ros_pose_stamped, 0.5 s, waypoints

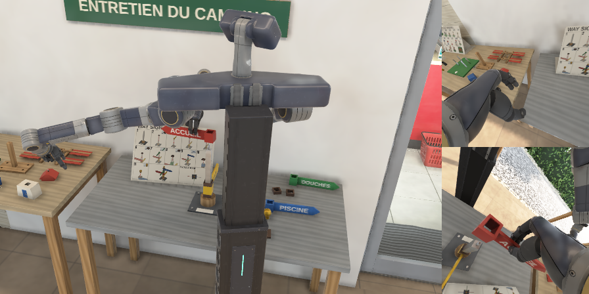R 379 130 1132, 6 9 -99, -90 43 -1, 3, tips 15 35 124, 23 53 125, 6 53 125, -10 43 56, -22 42 51. L 314 683 1039, 15 -40 -90, -94 -35 0, 56, tips 15 -12 125, 24 -82 125, 6 -83 125, -10 -40 66, -21 -40 59. Base. Camera -1229 253 1938, 87 -13 -48, -13 -99 3
right_pose: {position: {x: 0.3786, y: 0.1301, z: 1.1322}, orientation: {x: -0.535, y: 0.843, z: 0.023, w: 0.049}}
right_gripper: {position: 0.0033}
right_thumb: {thumb_x: 0.0150, thumb_y: 0.0347, thumb_z: 0.1240}
right_index: {index_x: 0.0233, index_y: 0.0531, index_z: 0.1252}
right_middle: {middle_x: 0.0065, middle_y: 0.0528, middle_z: 0.1246}
right_ring: {ring_x: -0.0104, ring_y: 0.0433, ring_z: 0.0555}
right_little: {little_x: -0.0222, little_y: 0.0423, little_z: 0.0509}
left_pose: {position: {x: 0.3144, y: 0.6833, z: 1.0394}, orientation: {x: 0.802, y: -0.556, z: 0.178, w: 0.126}}
left_gripper: {position: 0.0557}
left_thumb: {thumb_x: 0.0147, thumb_y: -0.0117, thumb_z: 0.1245}
left_index: {index_x: 0.0239, index_y: -0.0822, index_z: 0.1253}
left_middle: {middle_x: 0.0065, middle_y: -0.0826, middle_z: 0.1252}
left_ring: {ring_x: -0.0098, ring_y: -0.0403, ring_z: 0.0661}
left_little: {little_x: -0.0211, little_y: -0.0395, little_z: 0.0593}
base: {forward: 0.0000, left: 0.0000, turn_left: 0.000}

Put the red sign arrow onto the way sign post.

right_pose: {position: {x: 0.3741, y: 0.1420, z: 1.1209}, orientation: {x: -0.580, y: 0.813, z: 0.031, w: 0.043}}
right_gripper: {position: 0.0000}
right_thumb: {thumb_x: 0.0162, thumb_y: 0.0488, thumb_z: 0.1193}
right_index: {index_x: 0.0224, index_y: 0.0468, index_z: 0.1228}
right_middle: {middle_x: 0.0058, middle_y: 0.0460, middle_z: 0.1213}
right_ring: {ring_x: -0.0107, ring_y: 0.0437, ring_z: 0.0553}
right_little: {little_x: -0.0218, little_y: 0.0422, little_z: 0.0508}
left_pose: {position: {x: 0.3142, y: 0.6830, z: 1.0393}, orientation: {x: 0.802, y: -0.556, z: 0.178, w: 0.126}}
left_gripper: {position: 0.0560}
left_thumb: {thumb_x: 0.0148, thumb_y: -0.0118, thumb_z: 0.1246}
left_index: {index_x: 0.0240, index_y: -0.0830, index_z: 0.1251}
left_middle: {middle_x: 0.0065, middle_y: -0.0824, middle_z: 0.1251}
left_ring: {ring_x: -0.0098, ring_y: -0.0403, ring_z: 0.0663}
left_little: {little_x: -0.0208, little_y: -0.0395, little_z: 0.0592}
